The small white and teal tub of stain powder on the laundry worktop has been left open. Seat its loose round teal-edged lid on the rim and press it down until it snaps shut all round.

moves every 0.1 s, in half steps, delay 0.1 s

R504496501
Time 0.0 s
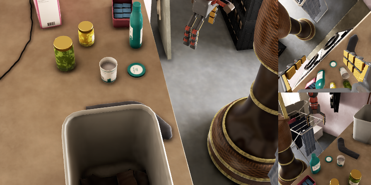C552 R562784530500600500443500418132e635655578

R493498504500498500500
R475502508500492500460
R449510514500484500460
R425518520500476500460
R407524525500470500460
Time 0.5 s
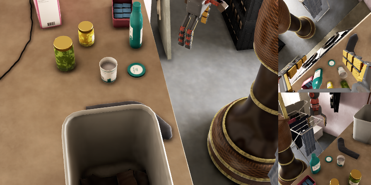C552 R555785532500600500449500414125e631657577

R398528527499466502465
R397534529499466502500
R400538528499466502500
R402546526499466502500
R405554525501466504500
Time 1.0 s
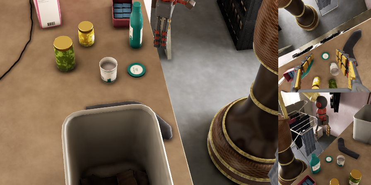C552 R526796539501600499479500402087e608672576

R415566523501466502500
R425574520499466502500
R442576516499470504500
R464574511499476504500
R484558506499486504500
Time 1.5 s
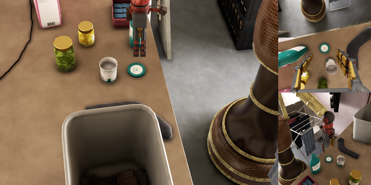C552 R508813544501600500504500400087e594687575

R498542501499494502500
R500524500
hold
R502502501
hold
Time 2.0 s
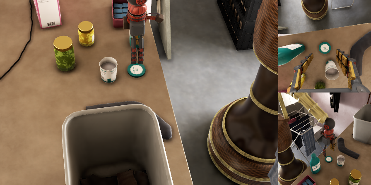C552 R507821544500600500508500400087e590694575

hold
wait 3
R506494502
R508492502
hold
hold
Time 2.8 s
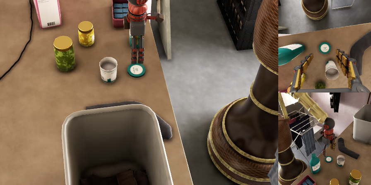C552 R507821544500600500508500400087e591694575

R504496499
hold
hold
R504510501
R504536499
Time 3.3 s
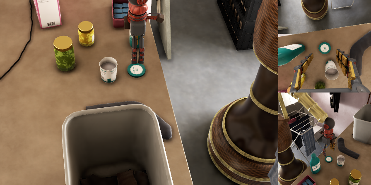C552 R507821544500600500508500400087e591694574

R504566499
R503584497499498502500
R502580499
R504560499
R506532502
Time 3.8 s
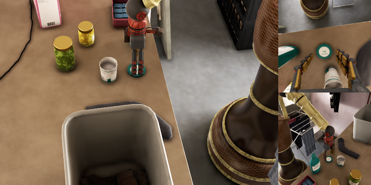C552 R507840543500600500509500400087e586705572

R506512502
R504500501
hold
hold
hold
hold
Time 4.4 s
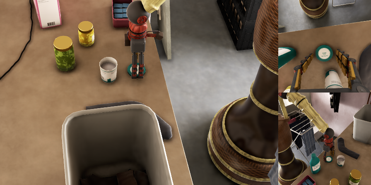C552 R507842543500600500509500400087e585707572

R504498501
R503502503
R503508503
R501508502
R502508501
R502506501502500501500
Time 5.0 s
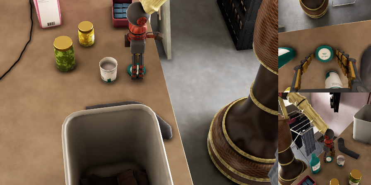C552 R507844544500600500509500400087e585708572

R504508501
R504508501500500500500
R504508501
R504496501
hold
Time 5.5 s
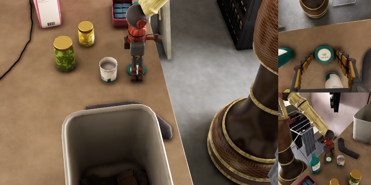C552 R507846544500600500509500400087e584710572

hold
R504496501
hold
hold
R504492501500500500487
R504490501500500500481
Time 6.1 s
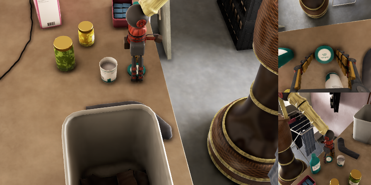C552 R507846544500600500509500400087e584710572

hold
hold
hold
hold
hold
